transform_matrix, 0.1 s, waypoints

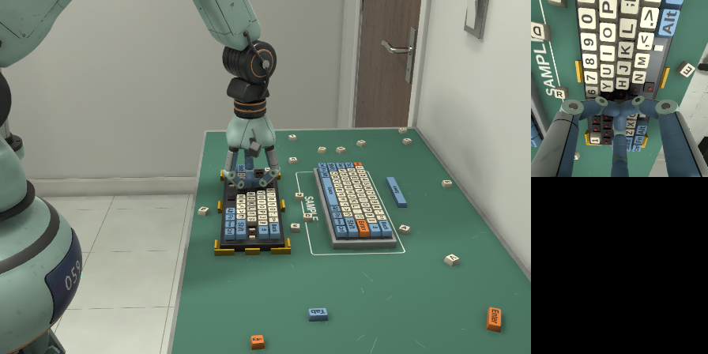R 385 251 38, 0 1 -100, -90 43 0, 0, tips 0 -7 132, 7 4 132, -6 4 133. Base. Camera 379 -752 540, 3 90 -43, 100 -4 0
matrix: -0.433 -0.901 -0.001 0.385 -0.901 0.433 0.005 0.251 -0.004 0.003 -1.000 0.038; gripper: 0.000; thumb: 0.000 -0.007 0.132; index: 0.007 0.004 0.132; middle: -0.006 0.004 0.133
base: 0.000 0.000 0.000

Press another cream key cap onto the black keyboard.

matrix: -0.431 -0.902 0.000 0.389 -0.902 0.431 0.007 0.248 -0.006 0.003 -1.000 0.039; thumb: 0.000 0.000 0.128; index: -0.004 -0.002 0.125; middle: 0.004 -0.003 0.125
